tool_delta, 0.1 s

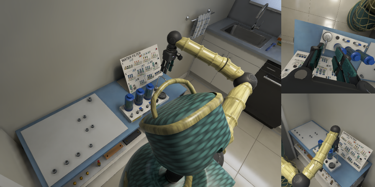R 260 678 877, 3 100 -2, -77 0 -64, 38. Camera 986, 8 73 67, 99 -11 0

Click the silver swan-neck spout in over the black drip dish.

R534520474501501500531
